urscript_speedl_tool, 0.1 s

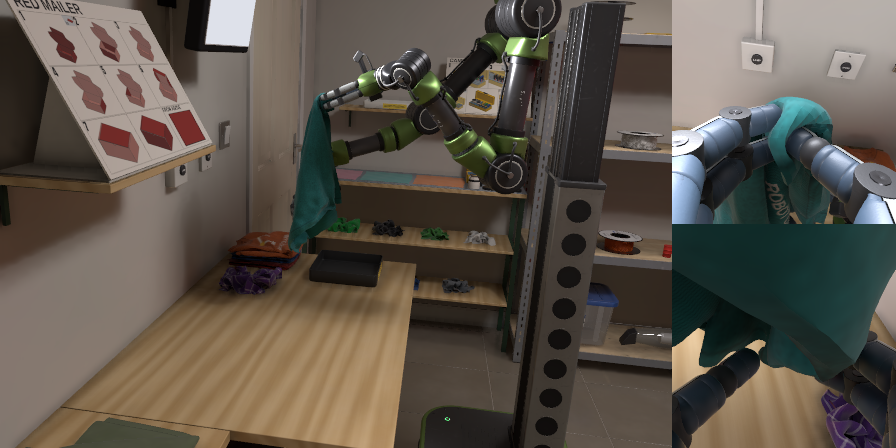R -69 440 1653, -44 54 -71, -89 -22 39, 32, tips 0 -24 145, 12 24 146, -12 25 146. L -16 114 1587, -90 41 15, 15 -3 99, 0, tips 0 5 146, 12 -9 146, -12 -8 147. Base. Camera 678, 1 27 96, 100 -4 0

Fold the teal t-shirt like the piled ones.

speedl(in_tool([0.000, 0.000, 0.000, 0.00, 0.00, 0.00]), a=5) # right
rq_move(207) # right
set_thumb([0.000, 0.016, 0.000]) # right
set_index([0.000, -0.013, 0.000]) # right
set_middle([0.000, -0.012, 0.000]) # right
speedl(in_tool([0.000, 0.000, 0.000, 0.00, 0.00, 0.00]), a=5) # left
rq_move(255) # left
set_thumb([0.000, 0.000, 0.000]) # left
set_index([0.000, 0.000, 0.000]) # left
set_middle([0.000, 0.000, 0.000]) # left
set_base([0.000, 0.000, 0.00])
